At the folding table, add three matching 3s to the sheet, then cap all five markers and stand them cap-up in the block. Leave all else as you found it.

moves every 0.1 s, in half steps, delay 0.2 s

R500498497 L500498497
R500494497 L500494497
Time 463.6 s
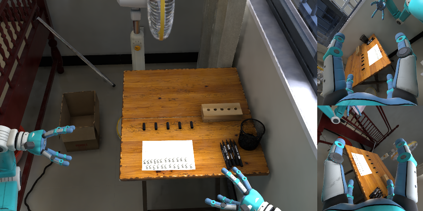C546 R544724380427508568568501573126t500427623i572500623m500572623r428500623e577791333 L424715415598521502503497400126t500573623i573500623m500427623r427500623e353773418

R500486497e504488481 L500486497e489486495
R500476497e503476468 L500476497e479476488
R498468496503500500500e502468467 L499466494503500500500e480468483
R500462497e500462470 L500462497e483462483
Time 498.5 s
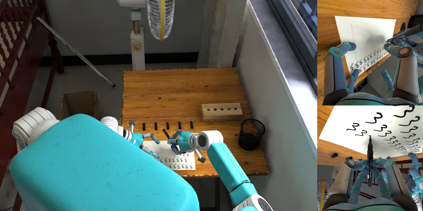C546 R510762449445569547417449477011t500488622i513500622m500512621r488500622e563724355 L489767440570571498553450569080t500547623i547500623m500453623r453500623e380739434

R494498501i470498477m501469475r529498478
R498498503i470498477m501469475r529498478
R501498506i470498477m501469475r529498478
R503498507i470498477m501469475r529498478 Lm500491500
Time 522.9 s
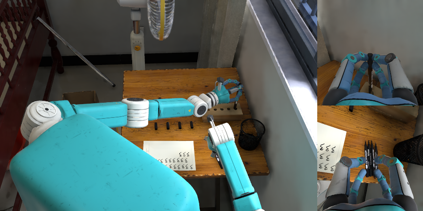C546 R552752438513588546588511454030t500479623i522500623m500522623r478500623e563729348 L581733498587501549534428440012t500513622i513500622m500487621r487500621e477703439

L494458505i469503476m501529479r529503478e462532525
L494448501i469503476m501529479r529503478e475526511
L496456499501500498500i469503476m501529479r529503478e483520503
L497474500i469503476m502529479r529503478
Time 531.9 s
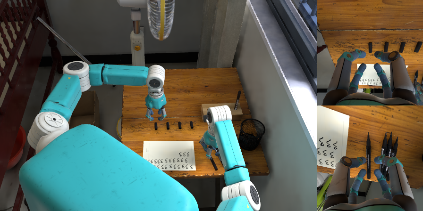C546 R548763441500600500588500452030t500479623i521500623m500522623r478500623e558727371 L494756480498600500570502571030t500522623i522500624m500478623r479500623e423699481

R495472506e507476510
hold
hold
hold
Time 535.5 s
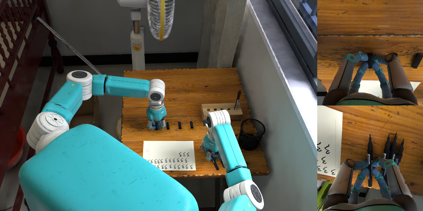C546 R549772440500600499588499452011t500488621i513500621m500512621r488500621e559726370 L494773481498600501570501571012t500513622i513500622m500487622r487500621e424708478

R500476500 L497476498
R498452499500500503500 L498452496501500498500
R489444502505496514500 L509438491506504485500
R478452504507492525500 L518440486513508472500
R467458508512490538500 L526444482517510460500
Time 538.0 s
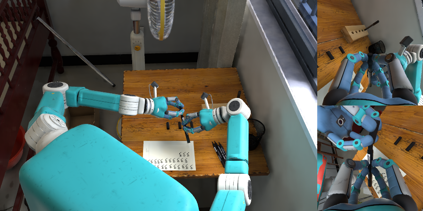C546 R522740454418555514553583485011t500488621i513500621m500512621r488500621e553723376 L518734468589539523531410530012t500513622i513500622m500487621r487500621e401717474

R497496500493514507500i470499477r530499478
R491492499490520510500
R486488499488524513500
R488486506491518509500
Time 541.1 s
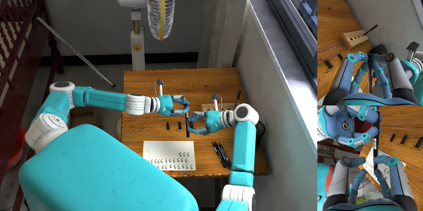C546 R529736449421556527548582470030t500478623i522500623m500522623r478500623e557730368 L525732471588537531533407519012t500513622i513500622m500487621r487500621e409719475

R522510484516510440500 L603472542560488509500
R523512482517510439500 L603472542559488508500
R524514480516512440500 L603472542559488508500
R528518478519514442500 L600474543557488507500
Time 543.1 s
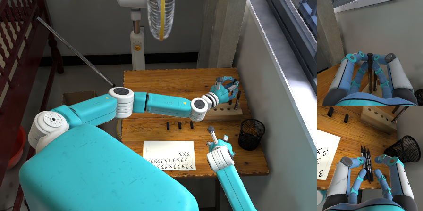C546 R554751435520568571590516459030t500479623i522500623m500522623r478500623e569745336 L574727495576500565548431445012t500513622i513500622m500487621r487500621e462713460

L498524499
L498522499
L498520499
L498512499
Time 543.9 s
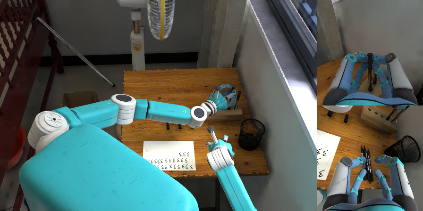C546 R554751435520568571590516459030t500479623i522500623m500522623r478500623e569745336 L574737495576500565547431445012t500513622i513500622m500487621r487500621e464718456

Li470501477r530501477
Li470501477r530501477
L500494500i470501477r530501477
Li470501478r530501477
Li470501478r530501477
Li470501477r530501477
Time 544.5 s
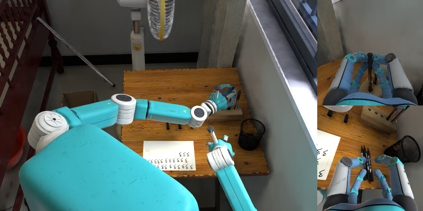C546 R554751435520568571590516459030t500479623i522500623m500522623r478500623e569745336 L574737495576500565548431445012t500513622i513500622m500487621r487500621e464718456

Li470501477r530501477
L498504499i470501477r530501477
L498514499i470501478r530501477
L498522499i470501478r530501477
L500524497i470501477r530501477
L500518497t500489494i483501491m500517491r517501491
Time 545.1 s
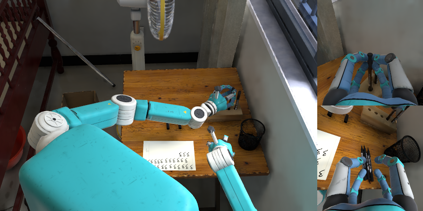C546 R554751435520568571590516459030t500479623i522500623m500522623r478500623e569745336 L574739495576500565548431445012t500513622i513500622m500487621r487500621e464719455

Lt500499500i499500500m500501500r501500500
Lt500501500i501500500m500499500r499500500
L498498499t500502499i502500499m500498499r498500499
Lt500503499i503500499m500497499r497500499
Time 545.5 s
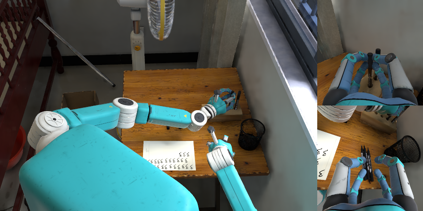C546 R554751435520568571590516459030t500479623i522500623m500522623r478500623e569745336 L574743495576500565547431445014t500514622i514500622m500486622r486500622e465720453

Lt500506500i506500500m500494500r494500500
Lt500508501i508500501m500492501r492500501
Lt500506501
Lt500503501i503500501r497500501
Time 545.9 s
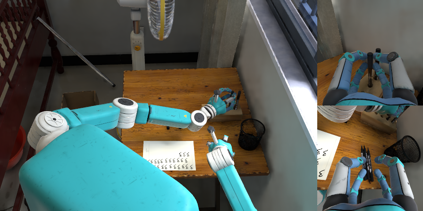C546 R554751435520568571590516459030t500479623i522500623m500522623r478500623e569745336 L574743495576500565547431445023t500518622i518500622m500482622r482500622e465720453

hold
hold
L498496499
R500502500493500503500 L495496496
R501508506478500506500 L492496494
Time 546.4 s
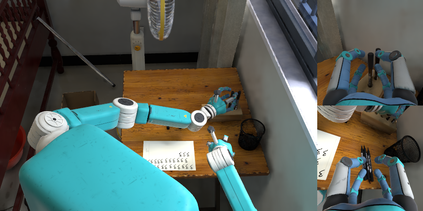C546 R554751435520568571590516459030t500479623i522500623m500522623r478500623e569745336 L574743495576500565547431445035t500524623i524500623m500476623r476500623e465720453

R500512510467498508500 L482494487
R499514512464498509500 L469492475
R500516510463498510500 L456490468498500503500t500498499i497500499m500502500r503500499
R500516510463498510500 L448492470489502509500t500493498i491500497m500508498r509500497
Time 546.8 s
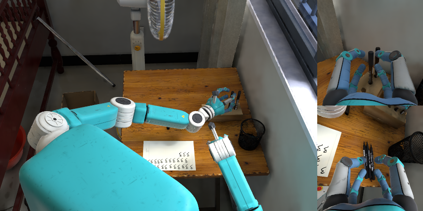C546 R555754437516580558590512458030t500479623i522500623m500522623r478500623e569742342 L571743493576500565548431445035t500524623i524500623m500476623r476500623e462721455

R502516511464496509500e498464550 L439498478476504520500t500498499i497500499m500502499r503500499
R502516511466498510500 L432506485464508529500t500494498i492500497m500507497r508500497
R502516511465498511500 L427508489455508534500t500502501i503500501m500498501r497500501
R500516510463498510500 L425508490451506536500i504500502r496500502
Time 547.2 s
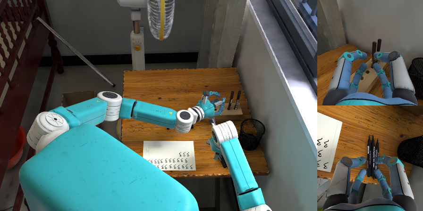C546 R555759439509594533590506457030t500479623i522500623m500522623r478500623e568735354 L559743487576517563554430453026t500520622i518500622m500480622r481500622e450722464

R500516510467498508500 L425508490450500538500
R500520510470498508500 L425510490449492537500
R500524507476498505500 L428510490451484534500
R500530503489500502500 L433510491452474532500
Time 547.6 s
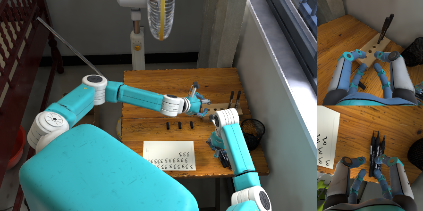C546 R555764441502600507590501457030t500479623i522500623m500522623r478500623e564727365 L542747485566558548573435478029t500521623i521500623m500479623r479500623e437711475

R497524498497500500500 L439510493455468532500
R489510495 L443508493458464531500
R483502493i500500501 L445510494459460529500
R481502491m500501501 L447510494462456529500e510504497
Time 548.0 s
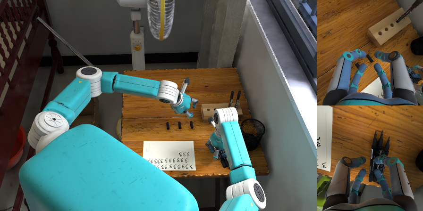C546 R555769441500600499591499458029t500479623i522500622m500521623r478500623e561725370 L527751483541585534587452515030t500522623i521500623m500479623r478500623e434703478

R490496497 L449510495464456529500
R503490502 L449510495466456527500
R512492504 L454508496468460524500
R512502501 L461508496473468520500
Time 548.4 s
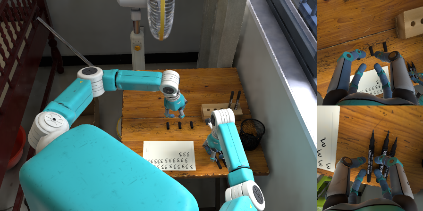C546 R552769440500600499591499458030t500479623i522500623m500522623r478500623e560726369 L514754482513598516582481553030t500522623i521500623m500479623r478500623e435703478

R504506501 L472504497482480514500
R498508499 L488500499493490507500
R492508497
R489508495r498500502
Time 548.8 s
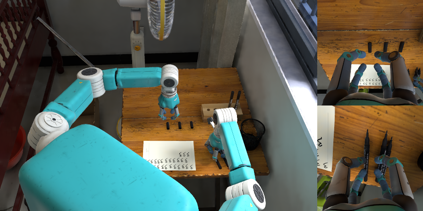C546 R554769441500600499591499458030t500479623i522500623m500522623r480500622e561725370 L507755481498600500570501571030t500522623i521500623m500479623r478500623e436704477

R490498497r497500502
R497480498r496500502
R496456502r499500501
R495440506
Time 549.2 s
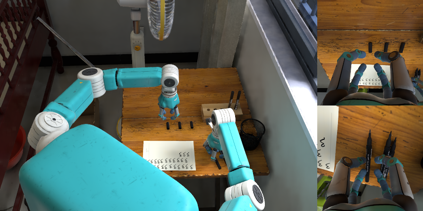C546 R553769440500600499591499458030t500479623i522500623m500522623r479500623e560726370 L507756481498600500570502572030t500522623i521500623m500479623r478500623e436704477

R493440510r501500500
R493446513e507464517 L498498499
R496462509e509468511
hold
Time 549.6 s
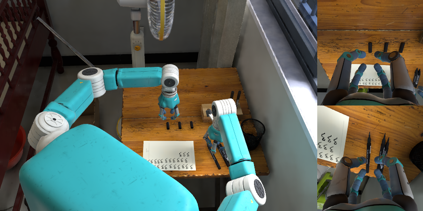C546 R552757442500600499591499458030t500479623i522500623m500522623r478500624e561722372 L507756481498600500570501572030t500522623i521500623m500479623r478500623e436704477

hold
R498498499
hold
hold
R498520496500504500500 L501528498
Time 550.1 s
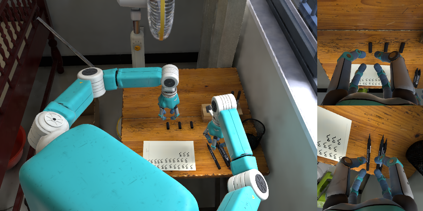C546 R551754443500600499591499458030t500479623i522500623m500522623r478500624e562718374 L507756481498600500570501572030t500522623i521500623m500479623r478500623e436704477

R496544492502508501500 L501560498
R495554489500508500500 L500568500
R497550490500506500500 L500558500
R497540493500504500500 L500544500
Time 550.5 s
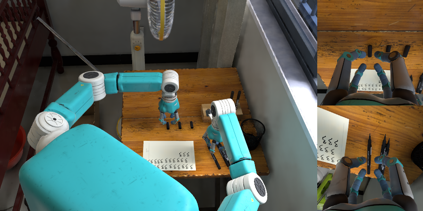C546 R551761442500600499589500454030t500479623i522500623m500522623r478500624e561721372 L507764481497600500570502572030t500522623i521500623m500479623r478500623e436707476

R498530496 L498532499
R498524499 L498516499
R498522499
R500514500
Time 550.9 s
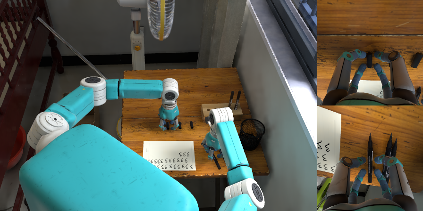C546 R551769441500600499588500452030t500479623i522500623m500522623r478500624e560725370 L507773481498600500570501572029t500522623i521500623m500479623r479500623e436712474

L498504499499502502500
Rt500504500i496500500m500495500r505500500 Lt500496500i496500500m500503500r503500500
Rt500505500i495500500r506500500 Lm500504500r504500500
Rt500505500i495500500m500495500 Lt500496500i495500500
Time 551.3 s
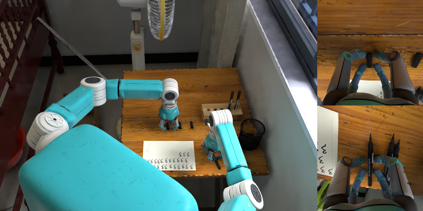C546 R551771441500600499588500452030t500479623i521500623m500522623r478500623e559726370 L507773481498600500570501571029t500521623i521500623m500479623r479500623e437712474

Rt500505500i495500500m500494500r506500500 Lt500496500i495500500m500504500r504500500
Rt500505500i495500500m500495500r506500500 Lt500496500i495500500m500504500r504500500
Rt500500499i499500500m500494500r506500500 Lt500496500i495500500m500504500r504500500
Rt500505497i492500496m500492496r508500496 Lt500499500i499500500m500501500r501500500
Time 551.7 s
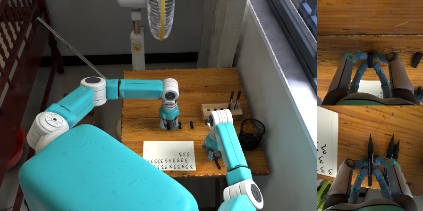C546 R551771441500600499588500452018t500485624i517500623m500517624r484500624e559726370 L507773481498600500571501571021t500517623i517500623m500483623r483500623e437712474

Rt500515491i479500487m500479487r521500487 Lt500491495i486500493m500513493r513500493
Rt500523486i469500477m500469476r531500476 Lt500482489i474500483m500525483r526500483
Rt500523485i468500476m500468475r532500475 Lt500476484i467500474m500532475r532500475
Lt500478485i469500476m500530477r530500477
Lt500479486i470500477m500529479r529500478
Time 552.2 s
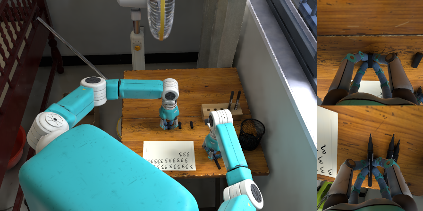C546 R551772441500600499588500452012t500488622i513500622m500513622r487500622e559726370 L507773481498600500571501571014t500514622i514500622m500486622r486500622e437712474

hold
Ri470500478
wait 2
R501478498 L497476498
R498456499500500503500 L498452496501500498500
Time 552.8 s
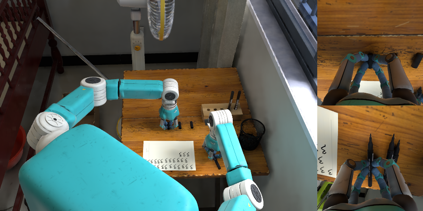C546 R551772441500600499588500452011t500488622i513500621m500513622r488500622e559726370 L507773481498600500571501571013t500513621i513500622m500487621r487500621e437712474

R489444502506498512500 L503438492508502486500
R476448502510494524500 L505440486513506472500
R464456506512488538500 L509442484517510460500
R456462510515486548500e502506494 L512444479521514451500
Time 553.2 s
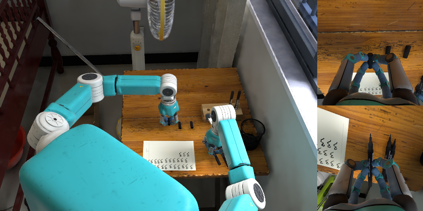C546 R549763442493600502588507454011t500488622i513500622m500513622r488500622e561725370 L508764480505600504571494570013t500513621i513500622m500487621r487500621e434709476

R451464509517486552500 L512446477522514446500
R451464509517486552500 L512446477523514445500
R450464511517486552500 L512446477524514446500
R453464510517486552500 L512446477523514448500
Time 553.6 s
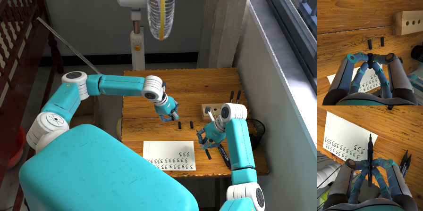C546 R538755444458590510584543465011t500488622i513500622m500513622r488500622e561726369 L512752476542589517569457559013t500513621i513500622m500487621r487500621e420709478

R454466509518486550500 L514446478522514446500
R457468511516488546500 L514450478522514446500
R468474514511492533500 L511454481520512452500
R479478515508496520500 L509462484517510460500
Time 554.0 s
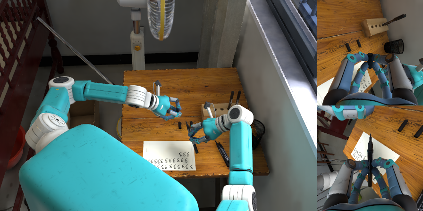C546 R528747446426566514563575481011t500488622i513500622m500513622r488500622e557729369 L516740471575562523549424542013t500513621i513500622m500487621r487500621e407713477

R491486509503498510500 L505478489510506475500
hold
L500496500
R498498499
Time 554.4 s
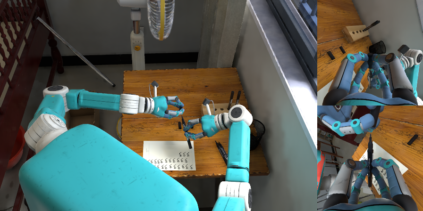C546 R524743449418555514553583486011t500488622i513500622m500513622r488500622e554728372 L518734468589540523532410531013t500513621i513500622m500487621r487500621e401721473

R497496500
R493488513
R491480523
R491480523
R495484516500502500500
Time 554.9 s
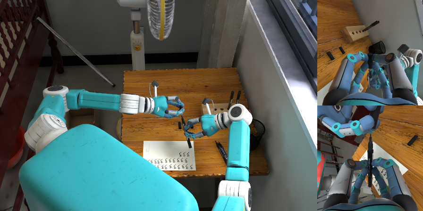C546 R523743450418555514553583486011t500488622i513500622m500513622r488500622e553727373 L518734469589540523532410531013t500513621i513500622m500487621r487500621e401721472

R499490509 L500498497
R502496504499504502500
R502496501496508505500
R498496499493514507500
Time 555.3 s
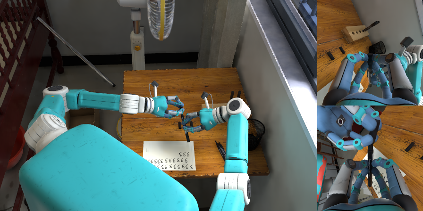C546 R522740454418555514553583485011t500488622i513500622m500513622r488500622e553722376 L518734469589540523532410531013t500513621i513500622m500487621r487500621e401721472

R490492497489520512500
R484490498488524513500
R487486508491518509500
R493484517
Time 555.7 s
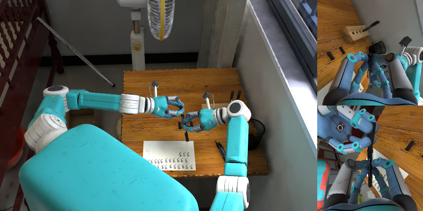C546 R522739454416551520546585476011t500488622i513500622m500513622r488500622e552726374 L518734469589540524532410531013t500513621i513500622m500487621r487500621e401721472

R496484522
R496484522 L499498494500502500500
R498484516 L500500490
R499488509 Li469501476m500528480r529501479
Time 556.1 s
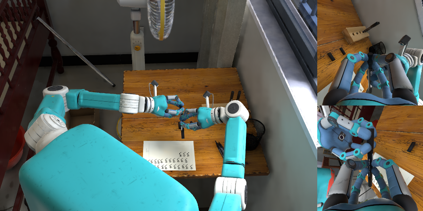C546 R520737457416549524541585468011t500488622i512500621m500513622r488500622e551726375 L518733470589539524531410531013t500513621i513500622m500487621r487500621e401721473

R498494496
R498502486
R499504482
R500504483
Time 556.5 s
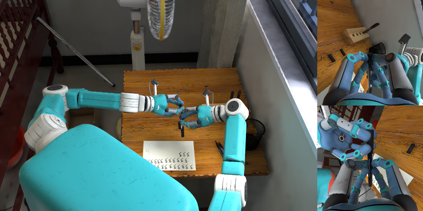C546 R520737458416549524541586468011t500488622i512500621m500513622r488500622e551725375 L518733470589539524531410530013t500513621i513500622m500487621r487500621e401720473

R498504489
hold
R499500494
hold
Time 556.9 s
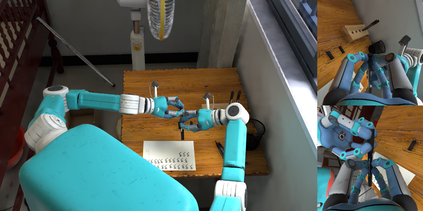C546 R520738455416549525541586469010t500488622i513500622m500512622r488500622e551729373 L518734468589540523532410531013t500513621i513500621m500487621r487500621e401721472

Rt500516490i476500485m500476484r524500484
R498498499t500506497i491500496m500491496r509500496
R499498502t500499500i501500500m500501500r499500500
R500498500500498500500t500498500i502500500m500502500r498500500
Rt500497499i502500499m500502499r497500499
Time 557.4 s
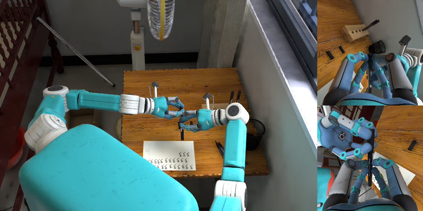C546 R520738455416549525541586469013t500487622i514500623m500513622r487500622e551729373 L518734468589540523532410531013t500513621i513500621m500487621r487500621e401721472

Rt500497499i503500499m500503499r497500499
R502496497t500492500i508500500m500508500r491500500
R519490487t500493501i509500501m500509501r490500501
R539482474501500498500t500497501i503500501m500504501r495500501 L504496501503498500500
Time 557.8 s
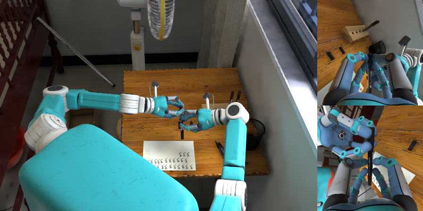C546 R520738455416549524541586469020t500483622i517500622m500516622r484500622e551728373 L518734469589539523532410531013t500513621i513500621m500487621r487500621e401721473

R544484470504502488500r499500501 L526488512518496503500
R539490474506504475500 L554480524535494506500
R532500479509508460500r501500500 L574476534548490505500e588506505
R527506483513510448500r501500500 L582474540554488507500e597504499
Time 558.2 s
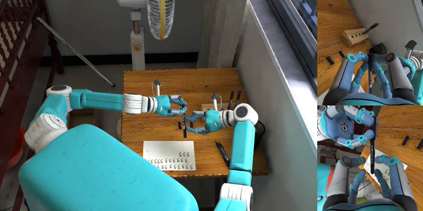C546 R528736450420554526546584470030t500478623i522500623m500522623r477500623e555729370 L522732471588538529533408522013t500513621i513500621m500487621r487500621e404721473

R525510483515510442500 L585470542559488508500e600496496
R523510482516510440500 L587468541560488509500
R525512483516510440500 L587472541559488508500
R527514483516512440500 L587472541559488508500
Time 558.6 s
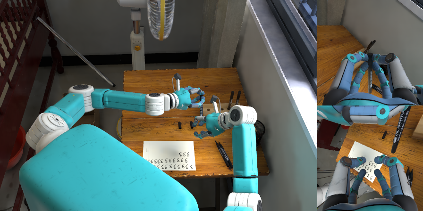C546 R535738447449577538573562473030t500479623i522500623m500522623r478500623e560732364 L541727481583527549538409486013t500513621i513500621m500487621r487500621e425721473

R532518479518514441500e527510463 L584474541556488508500
R539522477521518444500e527516453 L578480539551490508500
R553530472527522453500 L558504532534494505500
R562538466531526463500 L537524524516498502500
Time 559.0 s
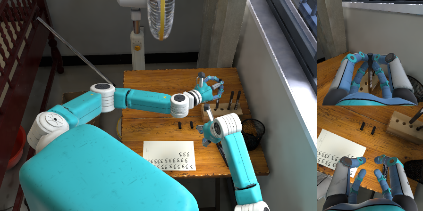C546 R543743443490584553591529471030t500479623i522500623m500522623r478500623e566734357 L560721490577507563546425452013t500513621i513500621m500487621r487500621e445716470

R556534467529522477500 L518522513
R543524475524516488500
R525512486513510492500
hold
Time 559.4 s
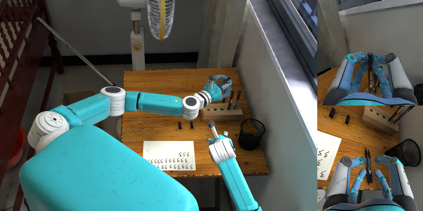C546 R556750437519570569590515460030t500479623i522500623m500522623r478500623e569743341 L567724495576500565548432444013t500513621i513500621m500487621r487500621e455716465

hold
hold
hold
R499498504489500505500 L498506499
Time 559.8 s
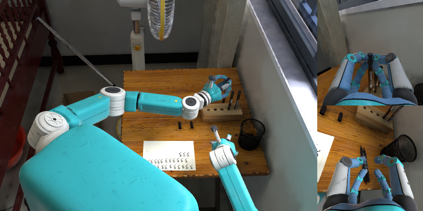C546 R558751436523567570589514458030t500479623i522500623m500522623r478500623e568745337 L567724495576500565548432445013t500513621i513500621m500487621r487500621e454716465

R502498511476500510500e509472541 L500520497501500498500
R504498515465500511500e510460561 L500534497
R504500518458502514500e503456571 L500538500
R503500520455502517500 L498534499
